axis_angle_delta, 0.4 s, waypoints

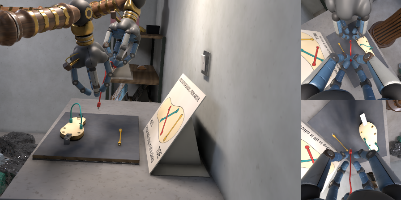R 757 -73 216, 17 31 -93, -29 92 26, 29, tips 0 -24 179, 25 0 179, 0 24 179, -24 0 179. L 818 36 304, -23 -41 -88, -92 -19 33, 8, tips 0 13 178, 13 -1 178, 1 -14 178, -14 1 178. Camera 886 -1251 468, 6 97 -23, 100 -4 7

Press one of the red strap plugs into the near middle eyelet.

right position: 0.8 1.1 -2.6; rotation: -0.73 0.57 0.38 1.0; gripper: 1.5; thumb: 0.0 0.8 -0.4; index: -1.1 0.0 -0.5; middle: 0.0 -1.1 -0.5; ring: 1.2 0.0 -0.6
left position: 0.0 0.0 0.0; gripper: 0.0; thumb: 0.0 -0.4 -0.2; index: -0.6 0.1 -0.3; middle: -0.1 0.5 -0.3; ring: 0.6 -0.1 -0.3
